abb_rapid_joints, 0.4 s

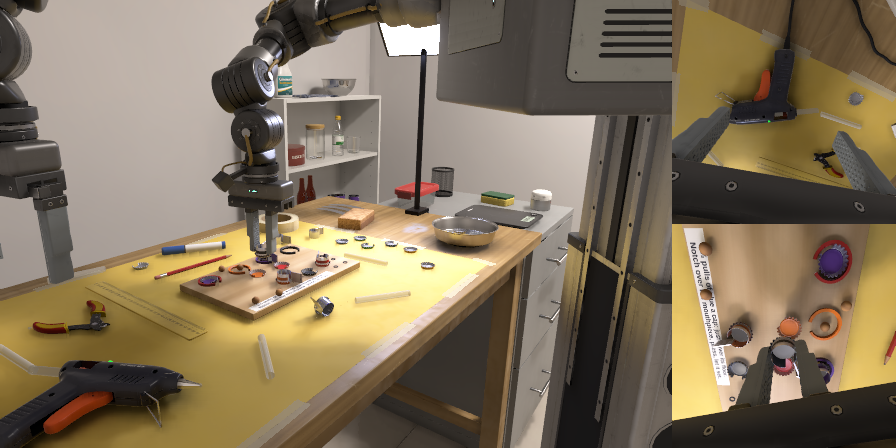R joints 83 39 -117 115 -63 -18 -82, 416 -268 71, 0 0 -100, 91 -42 0, 25. L joints 99 5 -121 71 -64 18 39, 606 110 185, 0 0 -100, 88 -47 0, 110. Torso joints 789. Base. Camera 291 580 357, -1 -96 -28, -100 1 0
T_ROB_R: MoveAbsJ [83.1,38.5,-116.9,114.6,-63.1,-17.5,-82.0], vmax, fine, tool0;
T_ROB_R: g_MoveTo 24.6;
T_ROB_L: MoveAbsJ [98.6,5.3,-120.9,70.6,-64.0,17.8,38.8], vmax, fine, tool0;
T_ROB_L: g_MoveTo 110.0;
Set_torso [789.1];
Set_base [0.0,0.0,0.0];

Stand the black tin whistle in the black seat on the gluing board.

T_ROB_R: MoveAbsJ [82.1,45.0,-115.8,116.1,-63.6,-18.7,-49.6], vmax, fine, tool0;
T_ROB_R: g_MoveTo 20.7;
Set_base [0.1,0.0,0.0];
